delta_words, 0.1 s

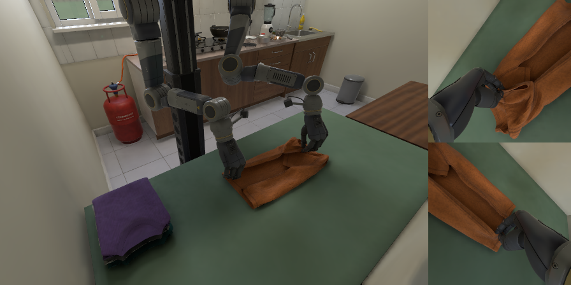R 56 517 500, -10 98 16, 54 19 -82, 0, tips 10 53 118, 21 55 124, 3 61 126, -12 52 122, -28 55 109. L 347 496 608, -7 97 22, -29 -23 93, 0, tips 16 -51 120, 22 -61 126, 4 -55 123, -13 -53 122, -28 -55 110. Base. Camera 1354, -1 61 79, 100 2 0

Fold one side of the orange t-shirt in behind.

R right 2 down 7 near 3 tipaway 0t510524484i498480490m502486493r500501500l500501500 L right 5 down 15 near 9 tipaway 1 cw 2t504472482i497526488m501508497r500499500l500500500 B500500500
